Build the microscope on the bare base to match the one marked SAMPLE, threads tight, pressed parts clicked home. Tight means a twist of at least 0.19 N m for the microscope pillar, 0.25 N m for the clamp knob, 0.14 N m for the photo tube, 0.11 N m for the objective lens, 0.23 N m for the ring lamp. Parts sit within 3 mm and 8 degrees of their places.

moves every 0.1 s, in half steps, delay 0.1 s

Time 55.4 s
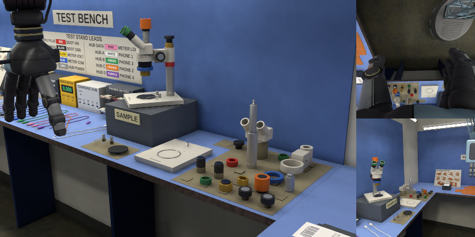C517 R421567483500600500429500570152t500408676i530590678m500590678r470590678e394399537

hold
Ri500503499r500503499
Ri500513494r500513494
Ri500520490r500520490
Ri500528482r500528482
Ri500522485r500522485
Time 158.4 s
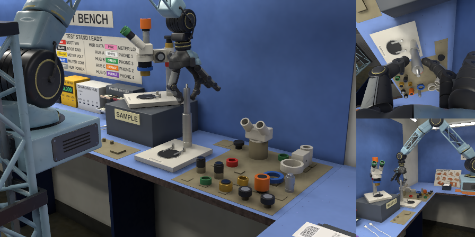C517 R506594638505600503579494561031t500472676i530623659m500526678r470622659e445450569

R502500500500404502500i500503497
R501500502500404502500
R501500502500404500500
R502500500500402500500
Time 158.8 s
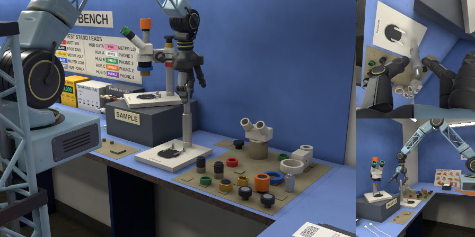C517 R506594638500600505522495597031t500472676i530622659m500526678r470622659e455449562

R502500500500402500500
R502500500500402502500
R500500502500400502500e541512484
R500500502500400500500
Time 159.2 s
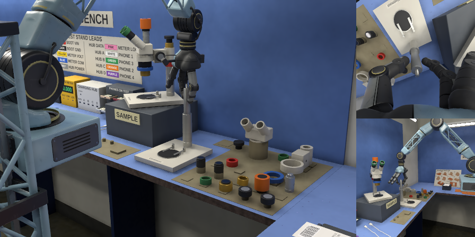C517 R506594638495600504446494584031t500472676i530622659m500526678r470622659e467451556

R500500502500398500500
R500500502500398500500
R500500500500396500500
R498498501500396500500t500502500i500503498m500498500r500503498
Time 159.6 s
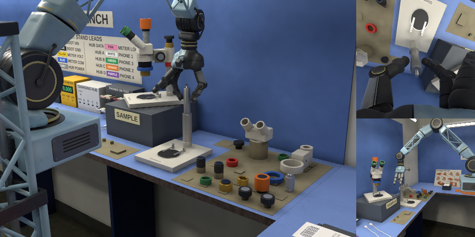C517 R506594638493600500404493526031t500472676i530622659m500526678r470622659e475454553

R498500501498394500500t500505500m500495500
R498502501498394500500
R498502500500394500500t500505500m500495500
R498500500500400500500t500502499m500496499
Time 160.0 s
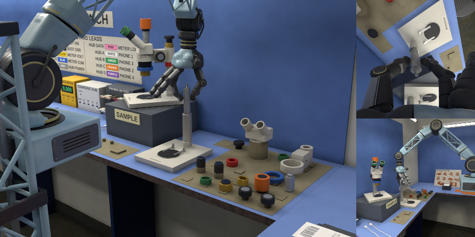C517 R506594638494600495408493461024t500475676i530624657m500522678r470624657e480457551

R498498500500462500500t500511496i500496504m500484494r500496504
R498500501500544500500t500521491i500493506m500470485r500493506
R500500500500596500500t500525489i500493506m500464481r500493506
R500498500500608500500i500492506r500492506
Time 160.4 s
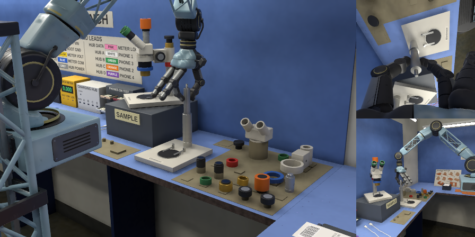C517 R506594638494600495412493454018t500477675i530620661m500518677r470620661e483459550

R502498500502608500500t500526489i500492506m500464481r500492506
R500498498502606500500i500492506r500492506
R500498498500606500500i500492505r500492505
R500498498500604500500i500492505r500492505
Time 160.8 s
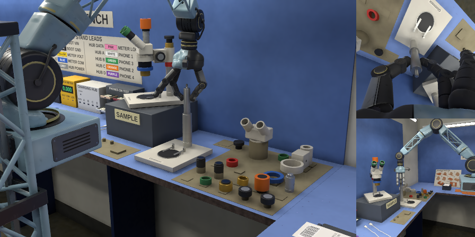C517 R506594638493600501407494537018t500478675i530610668m500518677r470610668e474454553

R500498498500602500500i500492505r500492505
R500498498502602500500t500525489i500492505r500492505
R500498498502602500500
R499498496500600500500
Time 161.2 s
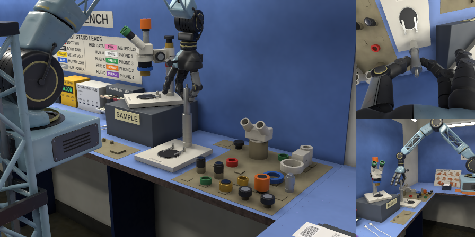C517 R506594638495600504448494585018t500478675i530602674m500519677r470602674e468452556

R499498496500598500500
R499498496500598500500t500524490m500464482
R499498496500598500500
R499498498500598500500e445498531
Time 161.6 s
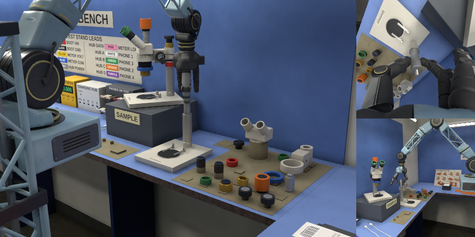C517 R507594638499600505515495599018t500478675i530600675m500519677r470600675e459450560

R497500497500596500500t500522490m500465482
R497500497500596500500t500522491m500466483
R497500495500596500500t500521491m500467484
R497500495500598500500
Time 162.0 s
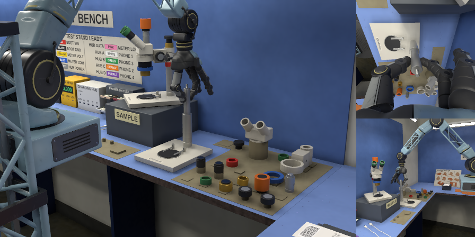C517 R507594638503600504575495566018t500478675i530600675m500519677r470600675e449450566

R497500495498598500500m500468484
R497500495498598500500
R495500495498598500500
R495500495500596500500
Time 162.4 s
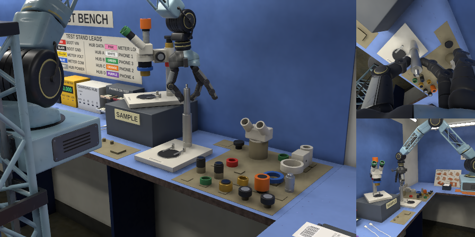C517 R506594638506600500600494502018t500478675i530600675m500519677r470600675e439452573

R495502495500596500500
R495502495498598500500
R495502495498600500500
R495502495498600500500
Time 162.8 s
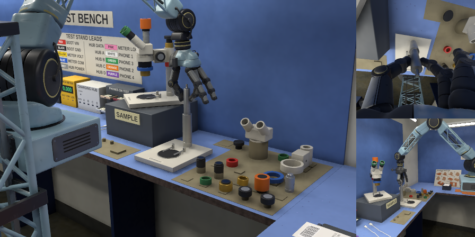C517 R506594638505600496578494438018t500478675i530600675m500519677r470600675e431457580

R495502495500602500500
R495502495500602502500t500520492m500469485
R495502495500602502500t500510497m500485495e470536536
R495504495498602501500t500501500m500500501
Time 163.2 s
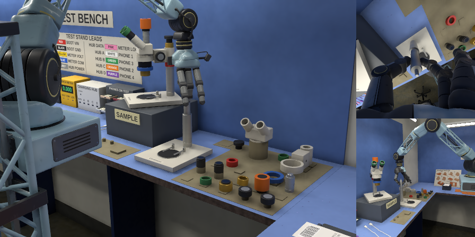C517 R506594638501600494517494402018t500477675i530600675m500519677r470600675e424463587

R495504497498586500500t500500499m500501500
R495504497498548500500t500500499m500501500
R499504496498516500500m500501499
Rt500500499m500502500
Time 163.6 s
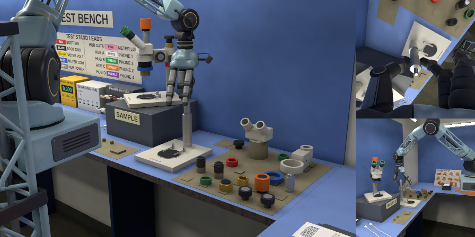C517 R505594638499600493468493405022t500474675i530600675m500520677r470600675e419468592

Rt500499500m500504500
R501504496500484502500
R501502496500446502500t500499500
R501500496500414502500
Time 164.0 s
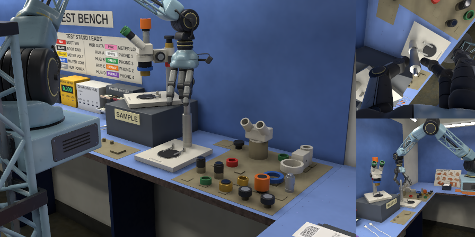C517 R505594638499600493475493403027t500473675i530600675m500523677r470600675e420468592

R499498498500400500500
R499500498500398500500
R500500498500398500500i500502499r500502499
R502498499500398500500i500513492m500502500r500513492
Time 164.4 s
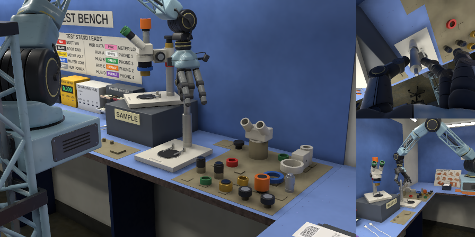C517 R505594637503600494544493410028t500472675i530600675m500524677r470600675e425462587

R500498498500400500500i500519488r500519488
R500498498500400500500t500500501i500518488r500518488
R500498498500402500500t500499501i500511491r500511491
R502498499500404502500i500508493r500508493
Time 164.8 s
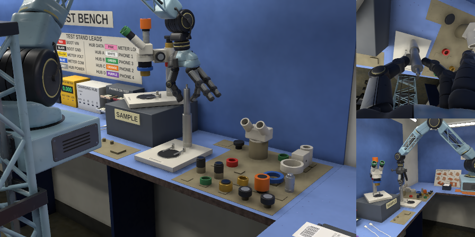C517 R506594637506600497592493462030t500472676i530618663m500525678r470618663e432456579

R502498500500404502500i500505496r500505496
R502500500500404500500i500507494m500501501r500507494e541484469
R502498500500402500500
R502498499500402500500
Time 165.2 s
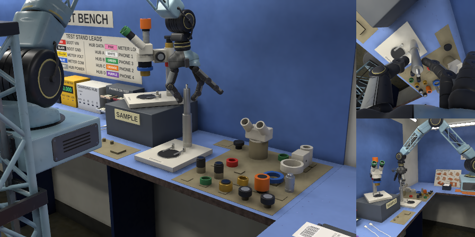C517 R506594637506600501595494529031t500472676i530623658m500526678r470623658e440452572

R504498499500404502500
R504500501500404502500
R501500502500404500500
R502500500500404500500
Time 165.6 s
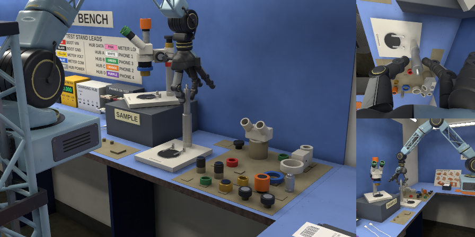C517 R506594638502600504554495584032t500472676i530625657m500527678r470625657e450450566

R502498500500404502500
R502500500500404502500
R501500502500402500500
R500500502500402500500
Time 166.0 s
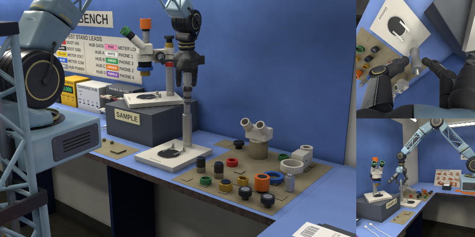C517 R506594638498600505489495599032t500472676i530625657m500527678r470625657e460450560

R500498502500402500500e542512482
R502500500500400502500
R500500502500398502500
R500500500500396500500
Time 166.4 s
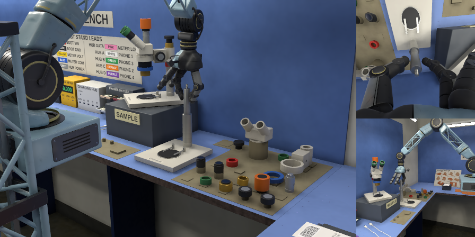C517 R506594638494600503426494567032t500472676i530625657m500527678r470625657e469452556

R498500501500396500500t500504500m500496500
R498500501500396500500t500506500m500494500
R498502501498396500500m500494500
R500500500500394500500t500501500m500494500
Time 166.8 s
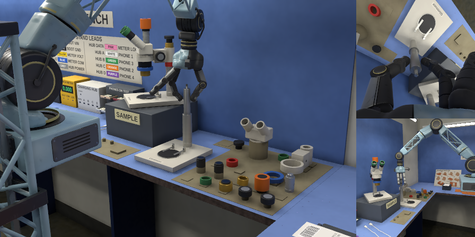C517 R506594638493600498400493499025t500475676i530625657m500523679r470625657e477456552

R498500501500400500500t500503499m500497499
R498500500500464500500t500512496i500498502m500484494r500498502
R500500500500544500500t500522491i500494505m500470485r500494505
R500500500500594500500t500528487i500491508m500461478r500491508
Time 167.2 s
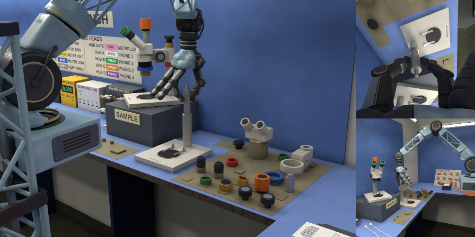C517 R506594638494600496407493464019t500477676i530623659m500519678r470623659e482458550

R500498500500606500500i500491507m500462479r500491507e458480518
R500498498500608500500t500527488i500492506m500461479r500492506
R500498498502606500500i500492506r500492506
R500498498502602500500i500492505r500492505
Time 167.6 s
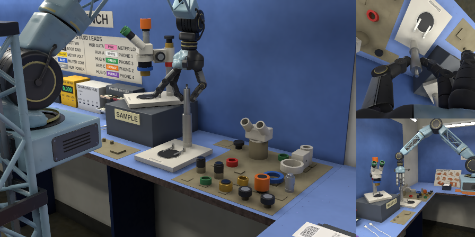C517 R506595638493600501408494538018t500477675i530612667m500518677r470612667e474454554

R500498498500600500500i500492505m500462479r500492505
R500498498500602500500
R499498498500600500500i500494503r500494503
R499498496502598500500
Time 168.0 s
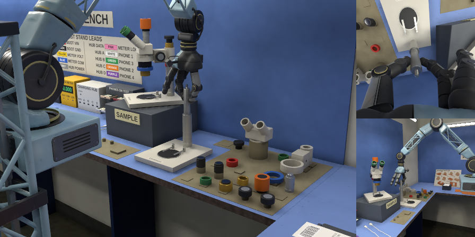C517 R506595638495600504448494585018t500478675i530605672m500519677r470605672e468452556

R499498496500598500500i500495503m500461479r500495502
R499498496500598500500i500495502r500495502
R499498498500598500500r500495502
R497498497500598500500r500495502
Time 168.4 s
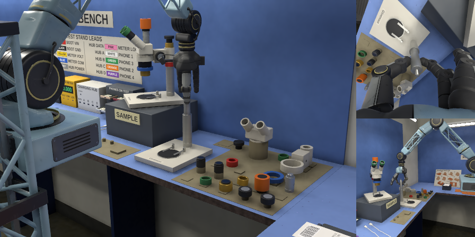C517 R507595638499600505515495599018t500478675i530598675m500519678r470598675e459450560

R497498497500596500500i500497501
R497498497500596500500
R497500495500598500500
R497500497500598500500
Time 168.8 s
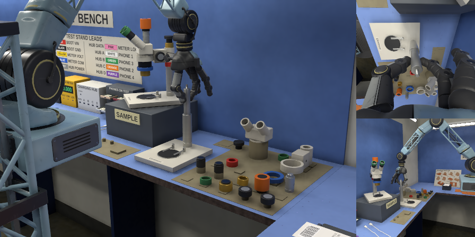C517 R507595638503600504575495566018t500478675i530595676m500519678r470595676e449450566

R497500497498596500500e443512539
R497500497498596500500
R495500497498598500500
R495500495500598500500
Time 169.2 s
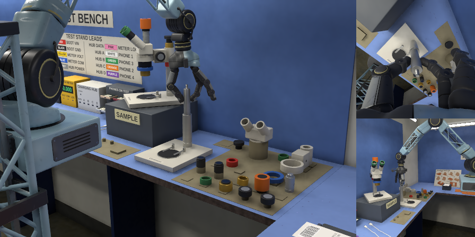C517 R506594638505600500600495503018t500478675i530595676m500519678r470594676e439452573

R495500495500598500500
R495500495498600500500
R495502497498592500500
R495500495498558500500
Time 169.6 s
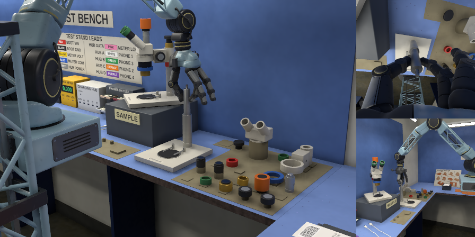C517 R506594638505600496578494438018t500478675i530595676m500519678r470594676e430457580

hold
hold
R497500495500502502500
R497502495500520502500
